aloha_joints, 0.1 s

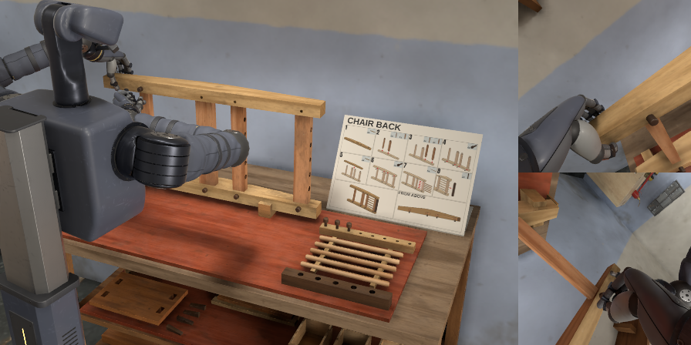R joints 72 -6 -90 96 -14 -58 -12, 521 263 347, 99 12 6, -11 99 -11, 0, tips 9 50 119, 19 39 119, 7 44 69, -10 41 61, -21 39 55. L joints 85 76 -68 109 62 -66 46, 578 393 370, 25 -3 -97, -96 -16 -24, 53, tips 15 -15 124, 20 -84 126, 4 -82 126, -13 -82 122, -27 -82 109. Torso joints 686. Base. Camera -824 -1064 1000, 75 50 -43, 55 -83 -1
[1.480, 1.328, -1.192, 1.898, 1.083, -1.150, 0.803, 0.55, 0.015, -0.015, 0.124, 0.020, -0.084, 0.126, 0.004, -0.082, 0.126, -0.013, -0.082, 0.122, -0.027, -0.082, 0.109, 1.253, -0.107, -1.562, 1.669, -0.247, -1.008, -0.217, 0.00, 0.009, 0.050, 0.119, 0.019, 0.039, 0.119, 0.007, 0.044, 0.069, -0.010, 0.041, 0.061, -0.021, 0.039, 0.055, 0.686, 0.000, 0.000, 0.000]

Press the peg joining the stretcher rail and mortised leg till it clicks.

[1.500, 1.319, -1.182, 1.891, 1.095, -1.176, 0.793, 0.86, 0.015, 0.005, 0.124, 0.020, -0.102, 0.126, 0.004, -0.099, 0.126, -0.013, -0.099, 0.122, -0.027, -0.098, 0.106, 1.192, -0.006, -1.526, 1.780, -0.238, -1.092, -0.173, 0.14, 0.014, 0.027, 0.124, 0.015, 0.067, 0.125, 0.006, 0.044, 0.074, -0.010, 0.041, 0.066, -0.021, 0.039, 0.057, 0.686, 0.000, 0.000, -0.001]
